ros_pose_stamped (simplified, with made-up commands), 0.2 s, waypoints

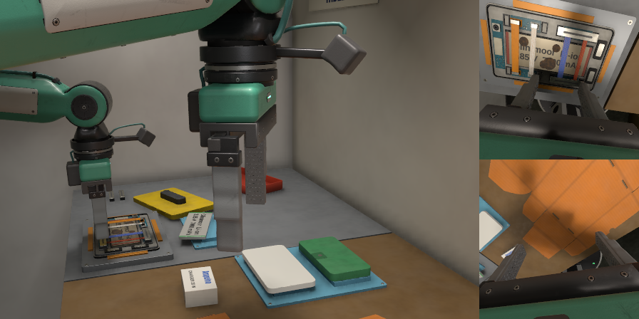R 530 10 194, 0 0 -100, 0 -100 0, 110. L 212 324 44, 1 1 -100, 47 -88 0, 62. Base. Camera 622 -423 353, -21 95 -24, 98 21 -3
right_pose: {position: {x: 0.5302, y: 0.0098, z: 0.1940}, orientation: {x: 1.000, y: 0.000, z: -0.001, w: 0.000}}
right_gripper: {position: 0.1100}
left_pose: {position: {x: 0.2117, y: 0.3241, z: 0.0442}, orientation: {x: -0.970, y: -0.242, z: -0.004, w: 0.003}}
left_gripper: {position: 0.0621}
base: {forward: 0.0000, left: 0.0000, turn_left: 0.000}

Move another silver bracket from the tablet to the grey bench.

right_pose: {position: {x: 0.5300, y: 0.0102, z: 0.1938}, orientation: {x: 1.000, y: 0.000, z: 0.000, w: 0.001}}
left_pose: {position: {x: 0.2173, y: 0.3118, z: 0.0326}, orientation: {x: -0.970, y: -0.242, z: -0.004, w: 0.001}}
base: {forward: -0.0002, left: 0.0001, turn_left: 0.000}
